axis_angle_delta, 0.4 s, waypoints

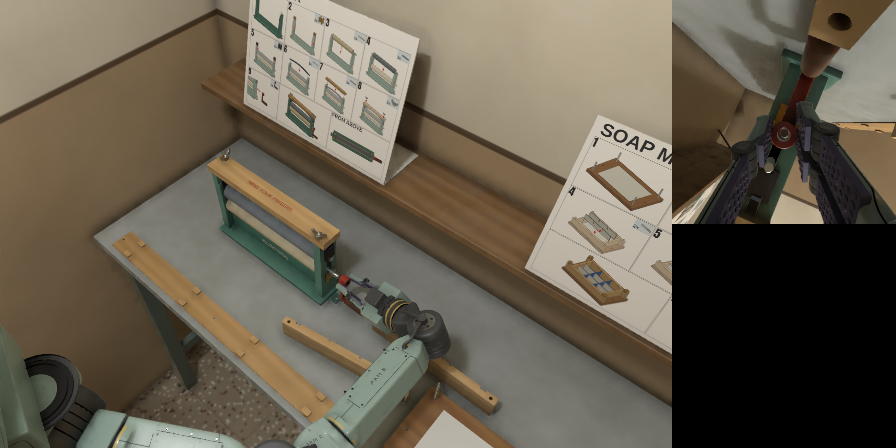R 821 32 894, -9 92 -39, -89 -25 -38, 22. Base. Camera 423 -563 1911, 34 57 -75, 84 -54 -2

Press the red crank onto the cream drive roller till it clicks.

position: -0.1 0.4 0.1; rotation: 0.50 -0.85 0.15 0.8; gripper: 0.0
base: 0.0 0.0 0.0
